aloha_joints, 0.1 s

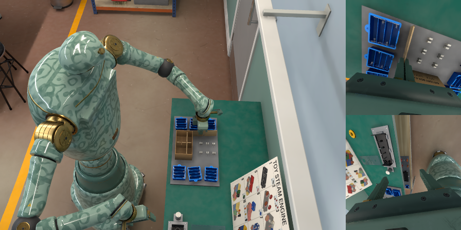R joints 20 75 -25 123 96 -82 -51, 405 -341 961, 27 21 -94, -88 -34 -33, 85. L joints 52 31 -57 82 90 -111 -86, 507 213 849, 0 -1 -100, 31 -95 1, 1. Torso joints 368. Base. Camera 641 -751 2234, -17 59 -79, 96 29 1
[0.914, 0.536, -0.990, 1.428, 1.566, -1.938, -1.501, 0.01, 0.352, 1.315, -0.437, 2.144, 1.682, -1.431, -0.883, 0.77, 0.368, 0.000, 0.000, 0.000]

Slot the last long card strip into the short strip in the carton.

[0.931, 0.549, -0.991, 1.453, 1.600, -1.969, -1.473, 0.00, 0.352, 1.316, -0.436, 2.145, 1.682, -1.431, -0.883, 0.77, 0.368, 0.000, 0.000, 0.000]
